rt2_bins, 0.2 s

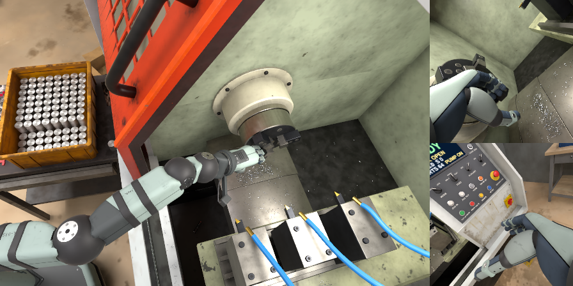R 378 -32 1227, 17 89 -42, 88 -33 -34, 81, tips 13 -10 103, 18 89 104, 3 90 105, -11 90 102. L 524 746 965, 13 33 -93, -54 -77 -35, 43, tips 13 -11 104, 18 -68 105, 4 -66 106, -10 -68 102. Camera 546 392 1689, -17 44 -88, 87 49 8

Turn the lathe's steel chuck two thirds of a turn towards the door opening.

0 128 128 128 128 128 128 0 128 128 128 128 128 128 128 128 128 128 128 128 128 127 129 128 128 128 109 128 128 128 128 128 128 128 128 128 128 128 128
